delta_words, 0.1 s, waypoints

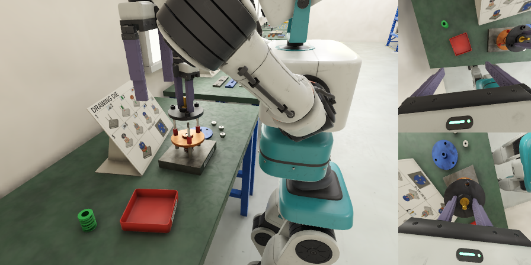R -65 334 835, 1 100 0, 64 -1 -77, 48. L -104 159 539, 0 100 0, 29 0 96, 128. Base. Camera 1394, -2 47 88, 100 5 0

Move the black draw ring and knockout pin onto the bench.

R up 4 tipaway 0 close 10 L right 1 tipaway 0 B500500500
